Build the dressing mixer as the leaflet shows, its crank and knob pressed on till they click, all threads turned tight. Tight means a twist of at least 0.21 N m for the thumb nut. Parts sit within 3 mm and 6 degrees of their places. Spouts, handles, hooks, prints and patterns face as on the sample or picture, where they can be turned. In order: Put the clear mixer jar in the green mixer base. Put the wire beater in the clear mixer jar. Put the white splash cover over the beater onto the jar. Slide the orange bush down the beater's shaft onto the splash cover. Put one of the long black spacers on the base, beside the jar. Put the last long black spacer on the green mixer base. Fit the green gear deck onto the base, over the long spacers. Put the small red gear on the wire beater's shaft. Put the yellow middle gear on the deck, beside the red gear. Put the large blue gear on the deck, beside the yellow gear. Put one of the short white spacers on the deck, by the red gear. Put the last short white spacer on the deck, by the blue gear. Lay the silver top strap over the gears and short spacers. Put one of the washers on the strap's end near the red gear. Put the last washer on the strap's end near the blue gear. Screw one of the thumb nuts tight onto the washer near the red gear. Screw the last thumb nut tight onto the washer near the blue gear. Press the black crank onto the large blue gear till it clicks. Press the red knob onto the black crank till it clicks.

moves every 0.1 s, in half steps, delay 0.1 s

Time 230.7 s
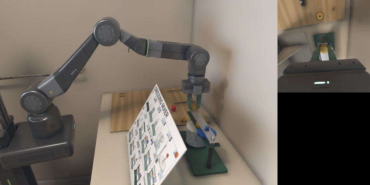C526 R552621446500600500598500482026e464535458

R498498502500608500500
R500498502500608500500
R500498502500608500500
R500498502500608500500
R500498502500610500500
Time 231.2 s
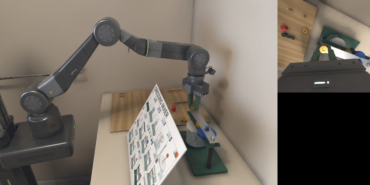C526 R552621446500600500544500410026e464535458

R500498502500610498500
R500498502500608498500
R500498502500608498500
R500498500500608498500
R500498500500608498500
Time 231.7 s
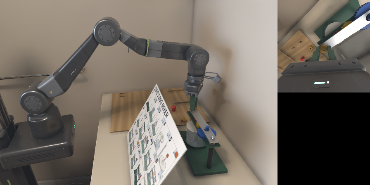C526 R552621446500600500445500416026e464535458

R500498500500608498500
R500498500500608498500
R500498500500608498500
R498498500500610498500
R498498500500610498500
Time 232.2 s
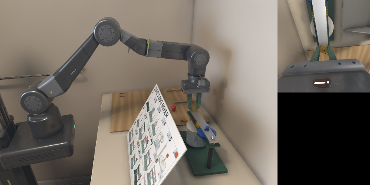C526 R552621447500600500401500514026e464535458

R498498500500610498500
R498498502500486500500
hold
hold
hold
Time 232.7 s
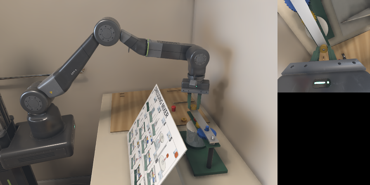C526 R552621447500600500404500528026e464535458

hold
R496498499500512500500
R496498499500522500500
R496498499500518500500
R498498500500510500500
hold
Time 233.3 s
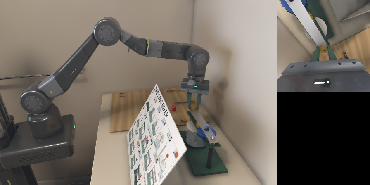C526 R552621446500600500407500536026e464535458

hold
R498498502500504500512
hold
hold
hold
hold
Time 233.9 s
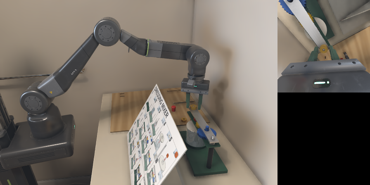C526 R552621447500600500407500537038e464535458

hold
R496492499
R496482499
R498474502500498500500
R499472504500494500500
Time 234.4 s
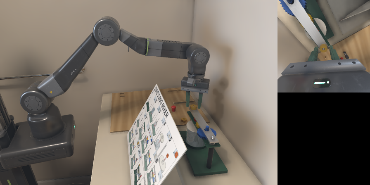C526 R552619446500600500407500538038e463535458

R497480508500486500500
R496490511500476500500
R495498515500470500500
R497506518500468500500
R497508520500466498500
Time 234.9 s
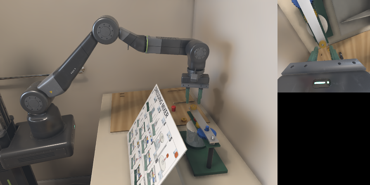C526 R552616450500600500401500515038e463534460

R495510519500464498500
R495510517500464500505
R495510517500466500500
R495512517500466500500
R495510517500464500500
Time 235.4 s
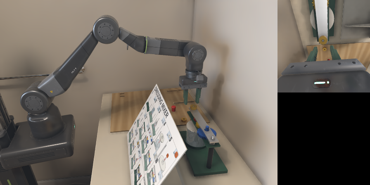C526 R551619454500600500401500485043e462534462

R497510518500464500500
R497510518500466500500
R495510517500466500500
R495510517500466500500
R497510518500464500500
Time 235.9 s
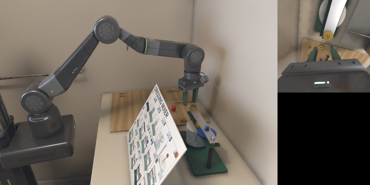C526 R551623459500600500412500453043e463534464

R497512518500464500500
R495512517500466500500
R495512517500466500500
R495512517500466500500
R495514517500466500500
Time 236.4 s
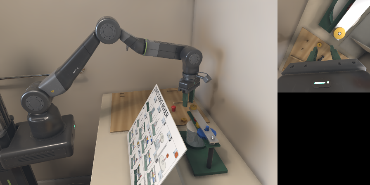C526 R550626464500600500433500426043e463535467

R497514518500464498500
R497516518500464498500
R495518517500466500500
R495520515500466500500
R497522516500464500500
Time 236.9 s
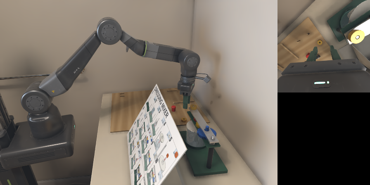C526 R549631469500600500461500408043e464537469

R497524518500464500500
R495530517500466500500
R495538517500466500500
R497548516500468500500
R496556513500474500500
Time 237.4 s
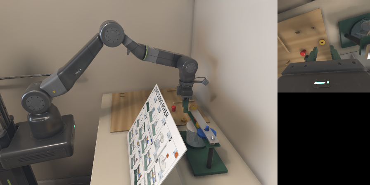C526 R549641473500600500494500400043e466540472

R497554508500482500500
R497538504500490498500
R498520502
hold
R498500500
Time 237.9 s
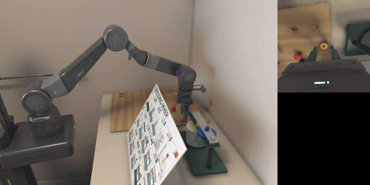C526 R549652475500600500506500400043e469545474

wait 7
R500502498
R500510498500502500500
R498520500
R498524500
R500520500
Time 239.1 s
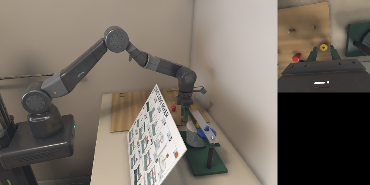C526 R549655475500600500505500400043e470547474

R500512500
R498504500
hold
hold
R498498500500500500480
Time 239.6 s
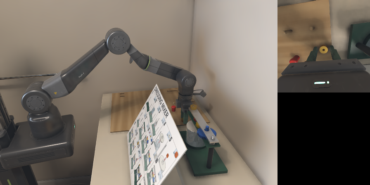C526 R549657475500600500505500400043e471549474

hold
hold
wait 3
R498498500500500500495
R498488500
R498472500
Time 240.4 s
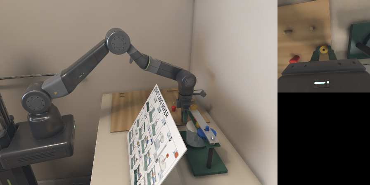C526 R549657475500600500505500400027e471548474

R500446498
R503424492
R513410482
R523406472
R531416461
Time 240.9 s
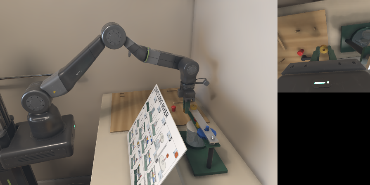C526 R552636471500600500505500400027e467541471

R534432457
R529454462
R523468472
R524470468
R526466456
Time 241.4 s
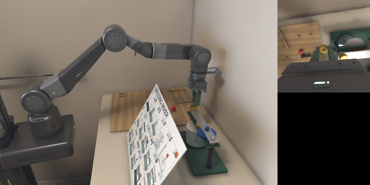C526 R560624462500600500505500400027e469544467

R525460435
R523456417
R513460405
R499468400
R485476398
